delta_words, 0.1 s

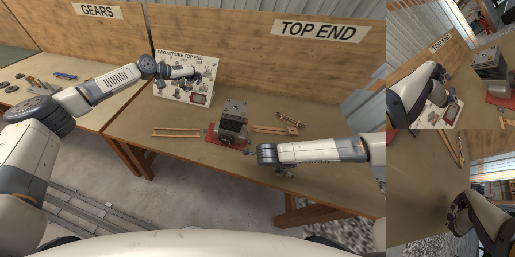R 399 598 248, 42 82 -38, 67 1 75, 1, tips 18 34 106, 19 56 108, 7 45 65, -10 41 58, -21 41 53. L 10 365 544, 47 87 19, -81 50 -31, 10, tips 18 -29 106, 18 -65 108, 6 -44 74, -10 -40 66, -21 -39 59. Base. Head 0 50. Camera 632, 0 77 64, 100 0 0

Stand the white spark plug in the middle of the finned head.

R right 3 up 38 away 15 tipaway 5 tipleft 6 close 1t500503499i501496498m500500500r499501500l501499501 L right 0 open 1t500500500m499500500r500500500l500500500 B500500500 E500500
